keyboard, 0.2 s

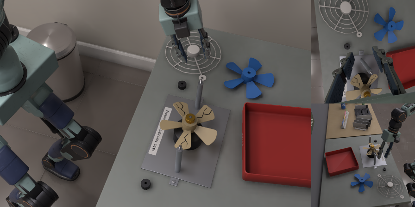R 109 857 775, 29 95 6, 96 -30 0, 50. Base. Camera 1018, 0 82 58, 100 0 0

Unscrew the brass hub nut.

> a4 r11 s47 i5 e22 j4
